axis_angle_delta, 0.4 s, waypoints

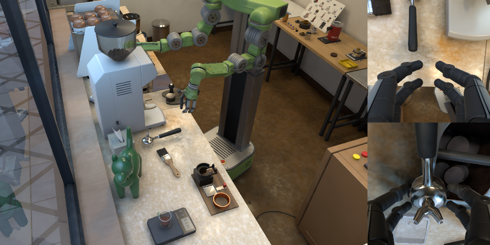R 600 -462 35, 13 -2 -99, 18 98 0, 65, tips 18 -41 147, 18 40 147, -18 40 147, -18 -40 147. L 594 151 147, 24 -9 -97, -34 -94 0, 21, tips 18 19 146, 18 -18 147, -18 -18 147, -18 18 147. Base. Camera 1581 1239 1321, -50 -56 -66, -76 65 2

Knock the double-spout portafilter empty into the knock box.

right position: 0.0 0.1 -0.3; rotation: -0.53 -0.81 -0.24 0.4; gripper: 5.6; thumb: 0.0 0.1 0.0; index: 0.0 -0.8 0.0; middle: 0.0 -0.8 0.0; ring: 0.0 0.2 -0.1
left position: -0.1 0.1 0.0; thumb: 0.0 0.0 0.0; index: 0.0 -0.1 0.0; middle: 0.0 -0.1 0.0; ring: 0.0 0.1 0.0
base: 0.0 0.0 0.0
